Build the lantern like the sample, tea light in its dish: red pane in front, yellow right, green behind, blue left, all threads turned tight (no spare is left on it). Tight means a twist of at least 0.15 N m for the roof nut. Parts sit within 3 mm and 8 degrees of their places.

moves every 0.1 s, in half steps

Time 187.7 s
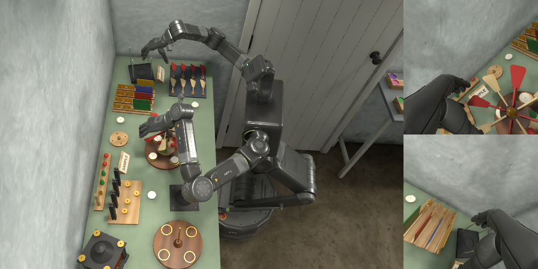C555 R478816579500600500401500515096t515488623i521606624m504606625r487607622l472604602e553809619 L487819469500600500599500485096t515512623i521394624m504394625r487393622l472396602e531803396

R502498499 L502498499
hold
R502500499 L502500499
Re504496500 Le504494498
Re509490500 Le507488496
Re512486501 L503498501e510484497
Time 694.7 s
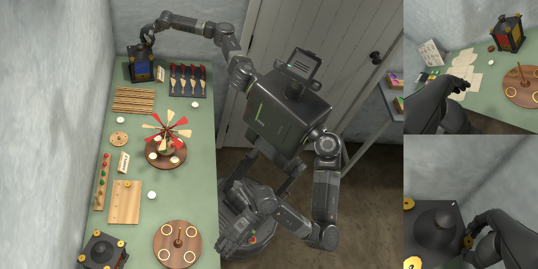C555 R464833627500600500412500547023t515528624i524565625m507566625r491540565l478539559e560779590 L559806353500600500574500567096t515512623i521394624m504394625r487393622l472396602e642801354

R500498500498424501500t500503500i500496500m500496500
R499498498500436500500t500502500i500499500m499500500
R498498496502488499500t501515496i499493498m499494498r499501498l500500498
R500496496502542499500t503526490i498487495m499489495r500500497l501500497
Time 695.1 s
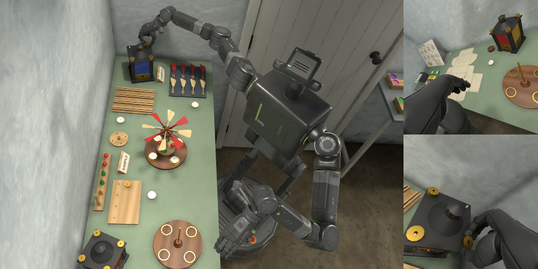C555 R464833628500600500401500513019t515529624i524563625m506563624r490540565l479539559e556783589 L559806353500600500574500567096t515512623i521394624m504394625r487393622l472396602e642801353

R503496496502570499500t503530487i498486494m500488494
R500496496501576502500t504526490i498486495m500490496r500500497l501501497e517472507
R498496496501580502500r500500497
R497496495500586500500m499489495l500500498
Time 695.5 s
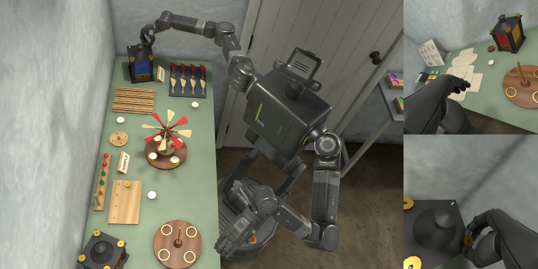C555 R465833628500600500420500560015t514532623i525562625m506562624r490540561l479540556e560777590 L559806352500600500574500567096t515512623i521394624m504394625r487393622l472396602e642801353

R497496495500596500500t504523492i497487496m499490496r500500497l500500498
R497496495500608500500t504520493i497488496m499492496l500500498e431488483
R496496496500616500500t504518495i497490497m500493498r500501497l500501498
R496496496499616498500t503513496i498493498m500495498
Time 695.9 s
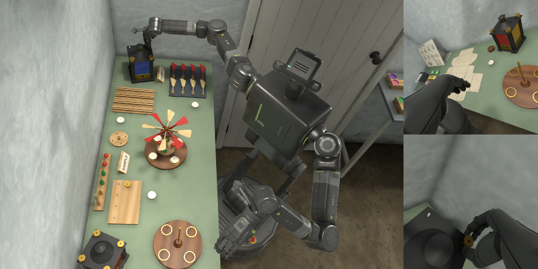C555 R464833627499600500478500598016t514531624i524562625m505561624r491540558l479540553e548774588 L559806352500600500574500567096t515512623i521394624m504394625r487393622l472396602e642801353

R497498495501606497500t501505499i500498500m500498500r500500501l500500501
R497500495501596497500t500500499i501501500m500501500
R498498496500564500500t500499500i501501500m500501500
R498496496500502500500t501499500i500502500m500502500
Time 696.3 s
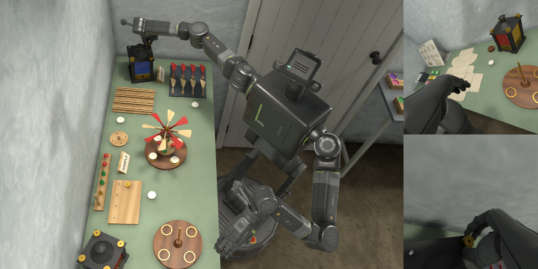C555 R464833627500600501540500592020t513530624i524564625m506564625r491540559l479540554e528772577 L559806352500600500574500567096t515512623i521394624m504394625r487393622l472396602e642801353

R501496497499446498500t501498500i500502500m500501499
R505496497500412500500t501497500i500504500m500502499e598520554
R505496497498394501500i500503500m500502499
R503496496498388501500
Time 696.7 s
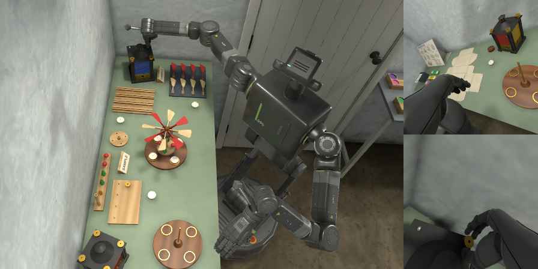C555 R464833627500600500490500600025t514527624i524567626m505566624r491540559l479540554e544775586 L559806352500600500574500567096t515512623i521394624m504394625r487393622l472396602e642801354

R502496499500384500500t500499500m500501501r500500502l500500502
R502496499501394502500t501499500m501501501
R502498499501402502500
R500498500498414501500t501499501r500500502l500500502e525524501
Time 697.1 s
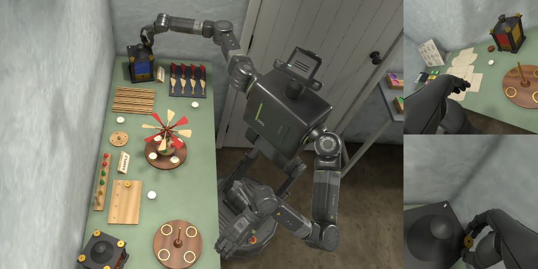C555 R464833627500600501425500566027t515526624i524568626m506568625r491540561l478540556e559776590 L559806352500600500574500567096t515512623i521394624m504394625r487393622l472396602e642801354

R500498500498420501500
R500498500498422501500t500504501i499494500m500496501r499500504l501499503
R499498498501422502500t500505500
R498498496501438502500t500506500m500495500
